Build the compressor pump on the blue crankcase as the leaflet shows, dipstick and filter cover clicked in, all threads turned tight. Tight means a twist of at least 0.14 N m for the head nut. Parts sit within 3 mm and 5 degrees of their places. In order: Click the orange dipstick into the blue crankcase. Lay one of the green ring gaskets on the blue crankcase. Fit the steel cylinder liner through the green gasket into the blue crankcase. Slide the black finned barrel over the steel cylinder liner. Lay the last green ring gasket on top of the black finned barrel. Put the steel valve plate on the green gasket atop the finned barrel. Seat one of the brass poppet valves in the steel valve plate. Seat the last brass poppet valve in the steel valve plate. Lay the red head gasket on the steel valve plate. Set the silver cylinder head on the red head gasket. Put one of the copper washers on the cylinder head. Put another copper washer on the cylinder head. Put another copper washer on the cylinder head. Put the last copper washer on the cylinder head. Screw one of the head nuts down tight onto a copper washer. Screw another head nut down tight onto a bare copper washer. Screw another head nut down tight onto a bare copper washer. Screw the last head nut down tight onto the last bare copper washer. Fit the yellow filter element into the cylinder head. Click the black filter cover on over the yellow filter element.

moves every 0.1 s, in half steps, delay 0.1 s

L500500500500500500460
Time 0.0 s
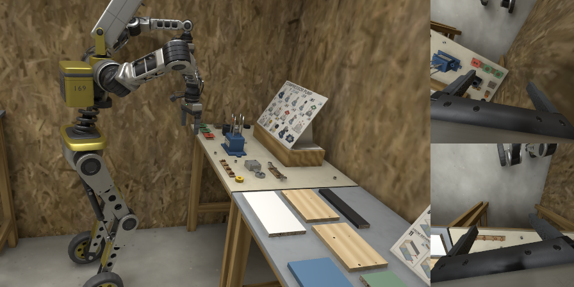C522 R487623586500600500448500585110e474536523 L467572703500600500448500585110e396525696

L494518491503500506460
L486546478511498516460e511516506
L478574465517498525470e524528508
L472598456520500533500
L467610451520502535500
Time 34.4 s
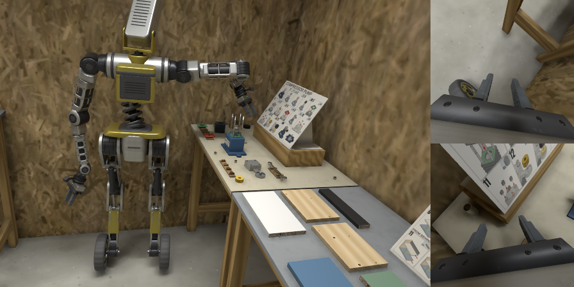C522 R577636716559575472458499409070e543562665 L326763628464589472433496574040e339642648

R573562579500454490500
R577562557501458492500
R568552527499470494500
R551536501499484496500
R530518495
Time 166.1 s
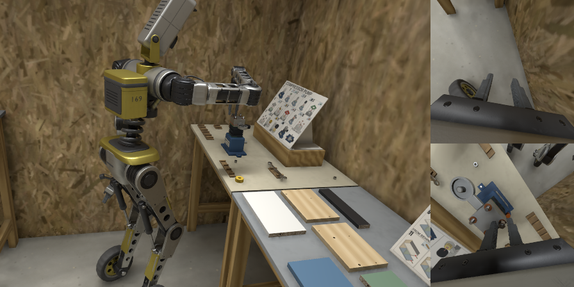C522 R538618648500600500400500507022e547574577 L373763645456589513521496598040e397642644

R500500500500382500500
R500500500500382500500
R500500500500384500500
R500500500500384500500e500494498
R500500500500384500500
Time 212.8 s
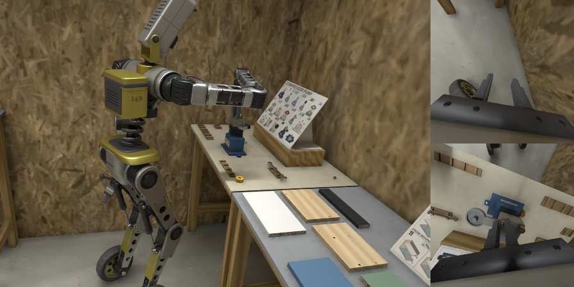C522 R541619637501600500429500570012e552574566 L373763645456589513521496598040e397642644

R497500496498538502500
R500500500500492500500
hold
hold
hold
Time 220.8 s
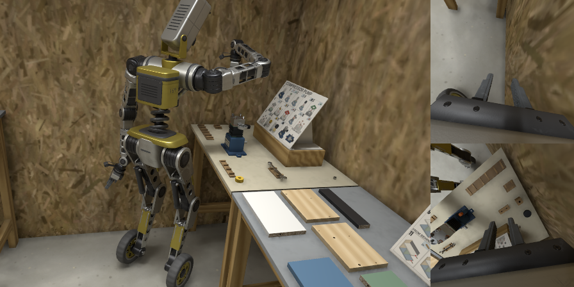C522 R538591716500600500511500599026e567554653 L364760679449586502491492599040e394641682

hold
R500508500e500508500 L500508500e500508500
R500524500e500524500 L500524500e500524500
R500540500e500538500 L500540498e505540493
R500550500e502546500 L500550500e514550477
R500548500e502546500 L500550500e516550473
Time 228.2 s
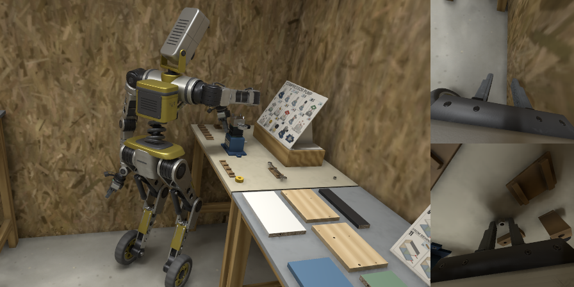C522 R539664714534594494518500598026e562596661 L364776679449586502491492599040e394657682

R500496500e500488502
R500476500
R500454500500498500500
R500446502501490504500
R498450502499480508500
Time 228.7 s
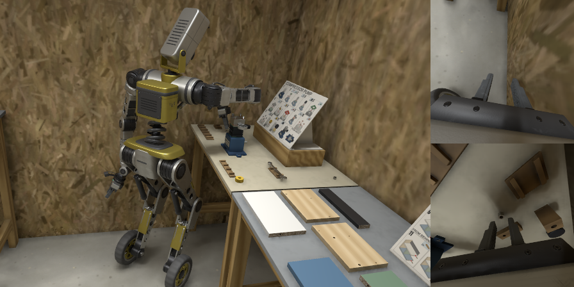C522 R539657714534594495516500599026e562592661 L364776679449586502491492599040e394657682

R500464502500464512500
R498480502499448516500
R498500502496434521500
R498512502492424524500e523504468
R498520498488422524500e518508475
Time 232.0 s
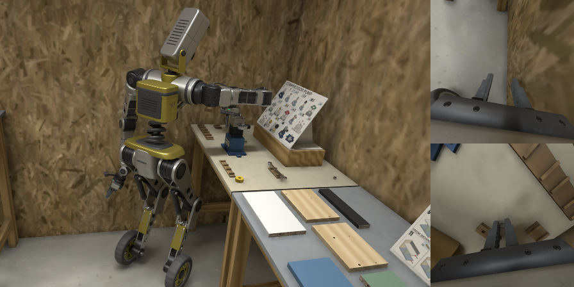C522 R540655706500600501403500523012e575590643 L364776679449586502491492599040e394657682

R513446433500398500500
R513438433500398500500
R513430433498398498500e516470438
R513428433498398498500e513468435
R513428433498398500500
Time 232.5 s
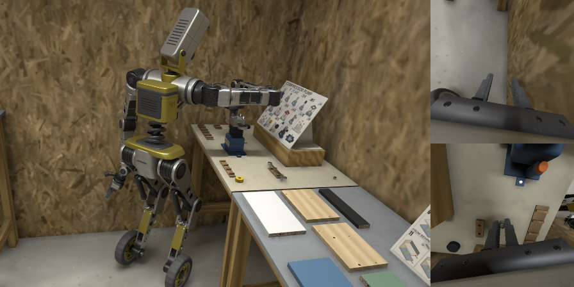C522 R543639687500600501426501432012e581584625 L364776679449586502491492599040e394657682

R514428432498398500500
R514428432498398500500
R513428433498398500500
R513428435498398500500
R513432433498398500500e494490444
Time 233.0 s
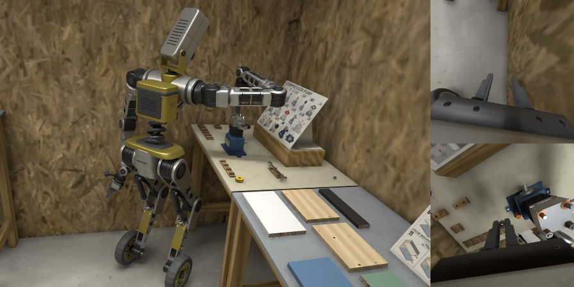C522 R547619668500600501515501401012e582579607 L364776679449586502491492599040e394657682

R513448433500398500500e492496441
R514470432500398500500e489508437
R515496434498400500500
R513520437498402500500
R511528445500414500500
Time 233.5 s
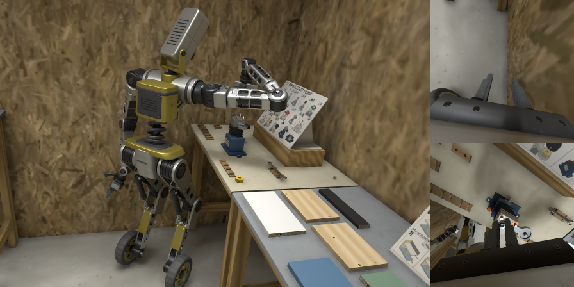C522 R550608649500600500590500457012e579580589 L364776679449586502491492599040e394657682

R507524458500436500500
R504514475500462500500
R503506491500484500500
hold
hold
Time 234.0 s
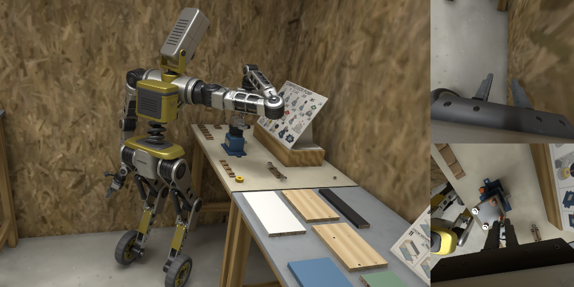C522 R552613640500600500600500507012e575585576 L364776679449586502491492599040e394657682

hold
R500504500
R500510500
R500512500
R500512500
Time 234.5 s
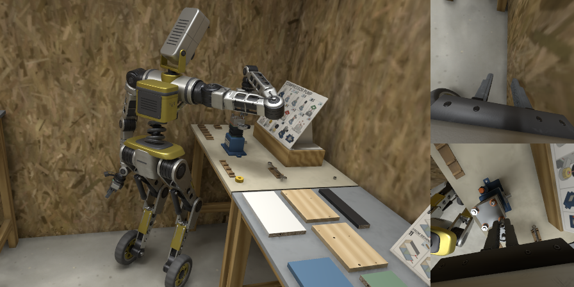C522 R552615640500600500600500507012e574585576 L364776679449586502491492599040e394657682

R500514502
R500512500500508500500
R500508500500548500500
R500504500500592500500
R502500500500610500500
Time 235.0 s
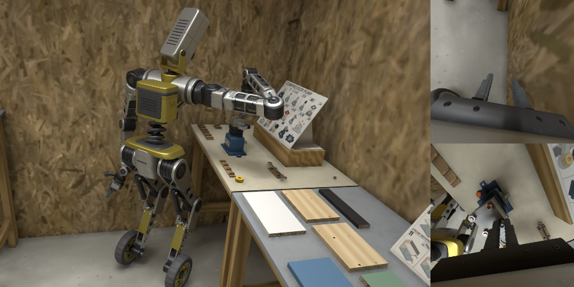C522 R552618640500600500598500481012e574585575 L364776679449586502491492599040e394657682

R502500498500614500500
R502500498500614500500
R502500498500614500500
R500500498500614500500
R500500498500614500500
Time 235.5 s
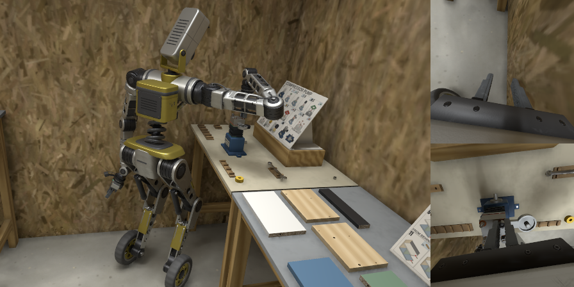C522 R552618640500600500529500404012e574585575 L364776679449586502491492599040e394657682

R500500498500614500500
R500500498500614500500
R499500496500614502500
R499500496500614502500
R499500496498614500500
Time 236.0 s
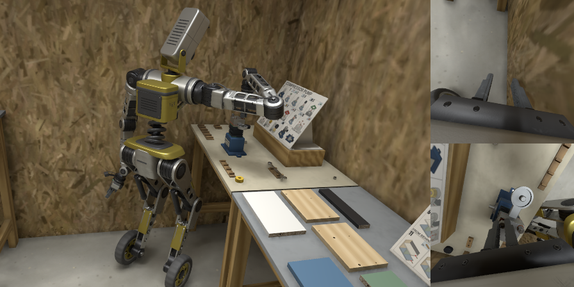C522 R552618640500600501428501430012e574585574 L364776679449586502491492599040e394657682

R500500498498614500500
R498500498500614500500
R498500498500614500500
R498500498500614502500
R498500498500614502500
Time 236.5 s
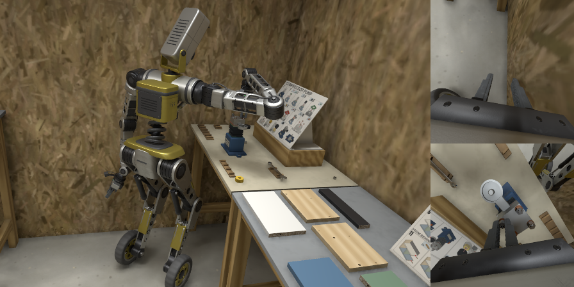C522 R552618640501600501402501521012e574584575 L364776679449586502491492599040e394657682

R498500498500614502500
R498500498500614502500
R498500498500614502500e503504504
R498500500500614502500 Le500500502
R498500500500614500500
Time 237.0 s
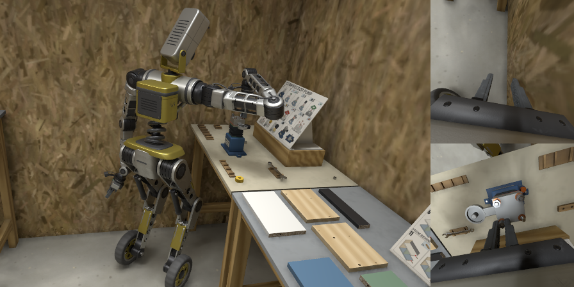C522 R552618640501600500484500599012e574585575 L364776679449586502491492599040e394657682

R498500500500614500500
R500500500500612502500
R500500500502606500500
R500500500500566500500
hold
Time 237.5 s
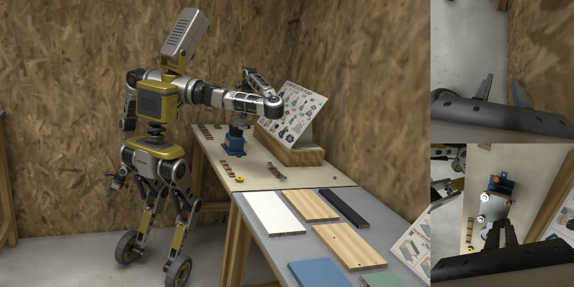C522 R552618640500600500576500565012e574584575 L364776679449586502491492599040e394657682

hold
R500500500500500500500
hold
R500500500500492500510
R500500500500450500500
R500500500500406500500
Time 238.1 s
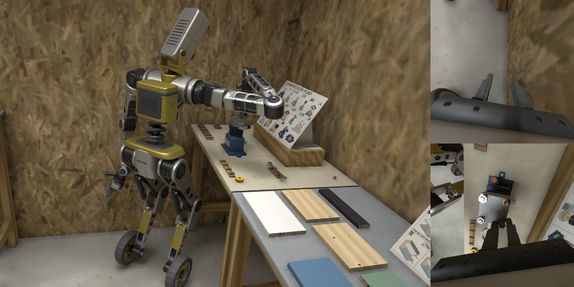C522 R552618640500600500573500568022e574584575 L364776679449586502491492599040e394657682

R498500500500388500500
R500500500500384500500
R500500500500382500500
R500500500500384500500
R500500500500384500500
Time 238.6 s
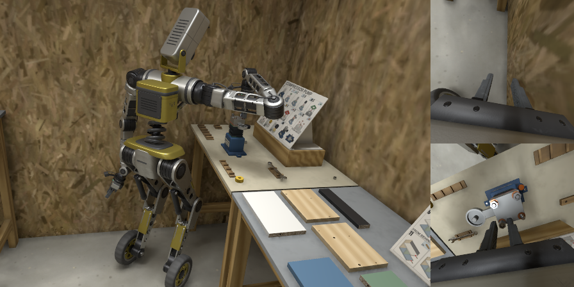C522 R552618640501600500474500597022e574584575 L364776679449586502491492599040e394657682

R500500500500384500500
R500500498498384500500
R500500500498382500500
R500500500500382500500
R500500500500384500500
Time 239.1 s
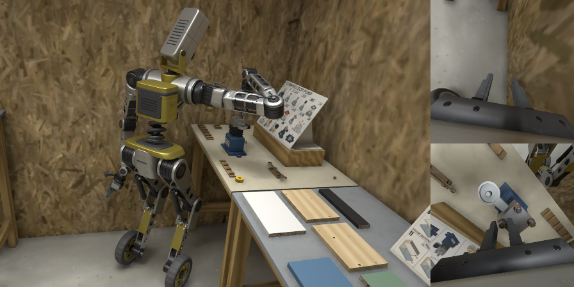C522 R552618640500600500402500519022e574584575 L364776679449586502491492599040e394657682

R500500500500384500500
R500500500500384500500
R500500500500384500500
R500500500500382500500
R500500500500382500500
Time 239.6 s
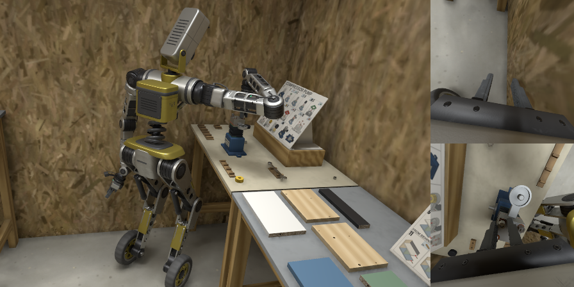C522 R552618640500600500440500420022e574584574 L364776679449586502491492599040e394657682

R500500500500384500500
R500500500500384500500
R500500500500384500500
R500500498500384500500
R500500500500382500500
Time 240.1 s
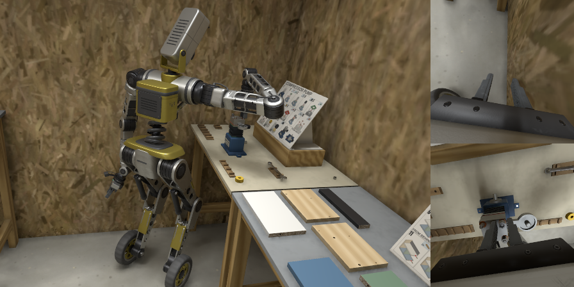C522 R552618640500600500545500411022e574584575 L364776679449586502491492599040e394657682

R500500500500382500500
R500500500500392500500
R500500500500434500500
R500500500500478500500
hold
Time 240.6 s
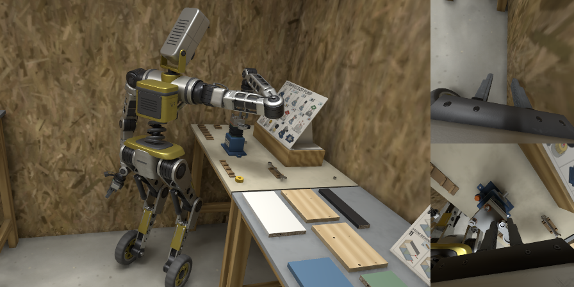C522 R552618640500600499597500476022e574584575 L364776679449586502491492599040e394657682

hold
R500500500502550500478
R500502500502598500500
R500502500500614500500
R500502500500616500500
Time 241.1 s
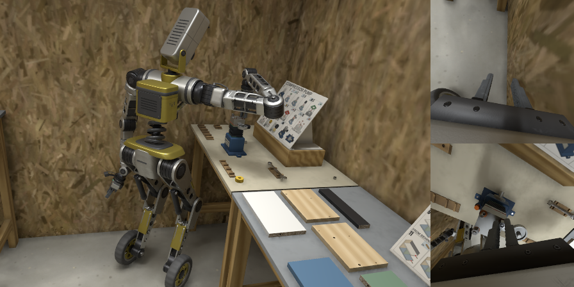C522 R552618640500600500582500443012e574584574 L364776679449586502491492599040e394657682

R500502500500618500500
R500502500500618502500
R500502500500616500500
R500502498500616500500
R500502498500616500500
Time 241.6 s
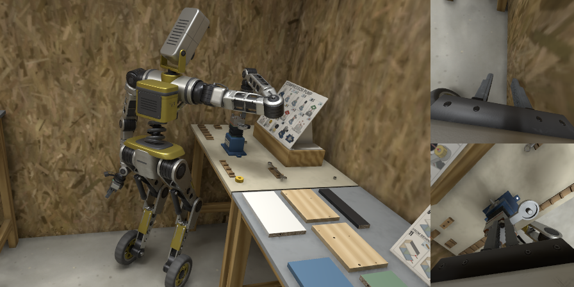C522 R552618640500600500474500403012e574583574 L364776679449586502491492599040e394657682

R500502498500618500500
R500502498500618500500
R500502498500616500500
R500502498500616500500
R500502498500616500500
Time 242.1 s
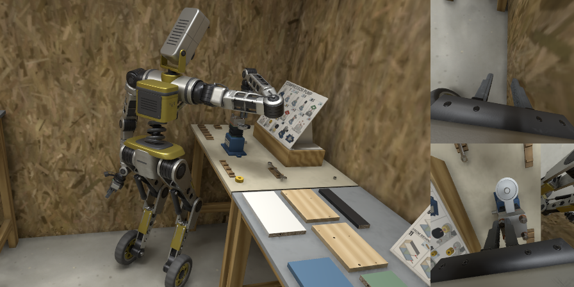C522 R552618640500600500402500482012e573583574 L364776679449586502491492599040e394657682

R500502498500616500500
R500502498500616500500
R500502498500616502500
R500502498500618502500
R498502498500618500500e502504502
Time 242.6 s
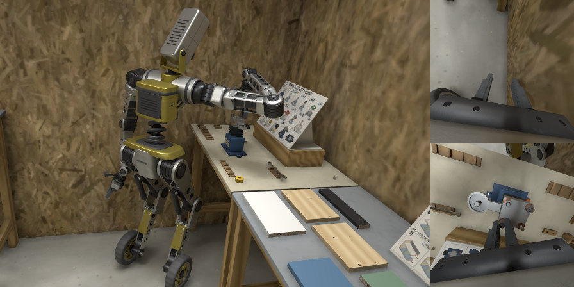C522 R552618640500600500441500580012e573583574 L364776679449586502491492599040e394657682

R498502498500616500500
R498502498500616500500
R498502498500616502500
R498502498500616502500
R498500498500608500500
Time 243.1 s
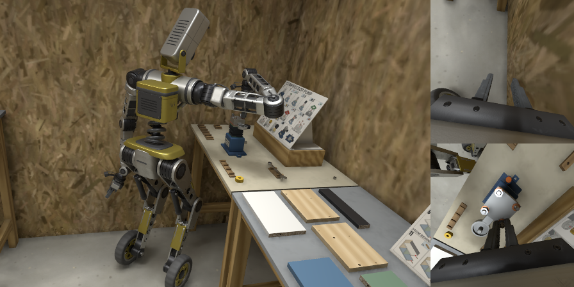C522 R552618640500600500547500588012e573583574 L364776679449586502491492599040e394657683

R498500498500568500500
hold
hold
hold
R498500500500450500510
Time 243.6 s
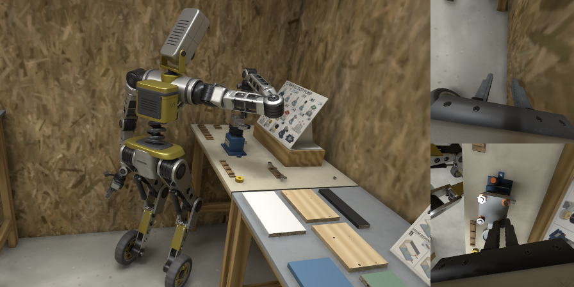C522 R552618640500600500578500562012e573583574 L364776679449586502491492599040e394657683

R498500500500400500500
R498500498500384500500
R500500500500382500500
R500500500500382500500
R500500500500384500500
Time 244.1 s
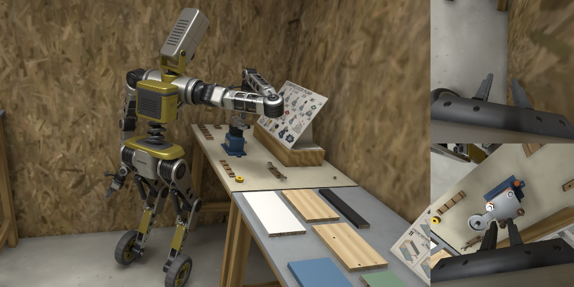C522 R552618640500600500497500600022e573583574 L364776679449586502491492599040e394657683

R500500500500384500500
R502500500498384500500
R502500500498384500500
R500502500500382500500
R498502500500382500500
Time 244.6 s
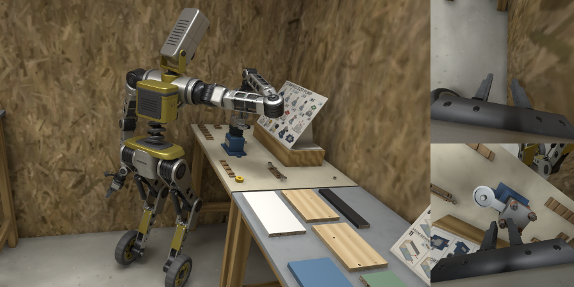C522 R552618640500600500409500541022e573583574 L364776679449586502491492599040e394657683

R500500500500384500500
R500500500500384500500
R500500500500384500500
R500500500500382500500
R500500500500382500500
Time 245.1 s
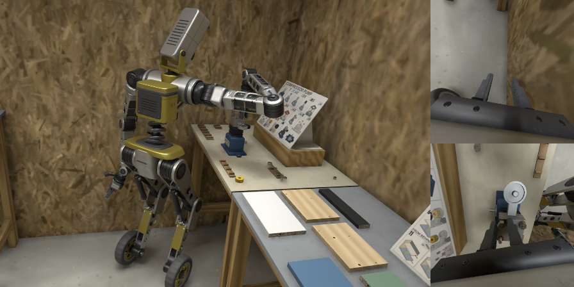C522 R552618640500600500423500436022e573583574 L364776679449586502491492599040e394657683

R500500500500384500500
R500500500500384500500
R500500500500384500500
R500500500500384500500
R500500500500382500500
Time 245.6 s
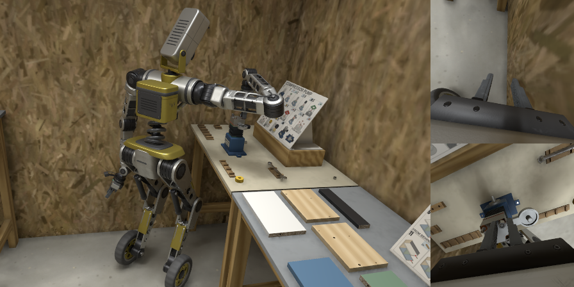C522 R552618640500600500524500403022e573583574 L364776679449586502491492599040e394657683

R500500500500382500500
R500500500500384500500
R500500500500392500500
R500500500500432500500
hold
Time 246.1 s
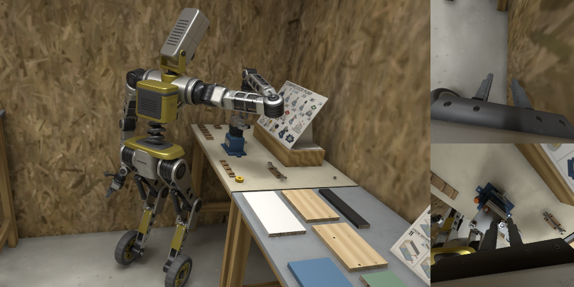C522 R552618640500600499596500473022e573583574 L364776679449586502491492599040e394657683

hold
hold
R500500500502550500478
R500500500502600500500
R500500500500616502500
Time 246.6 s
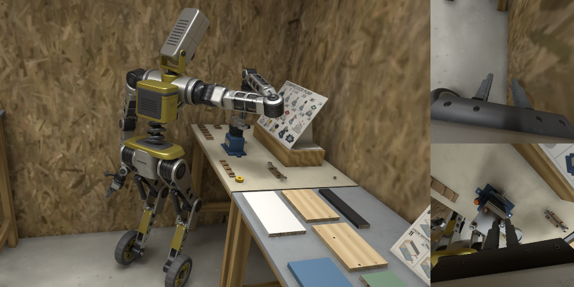C522 R552618640500600500588500452012e573582574 L364776679449586502491492599040e394657683

R500500500500616502500
R500500500500616500500
R500500500500616500500
R502500500500618500500
R502500498500618500500
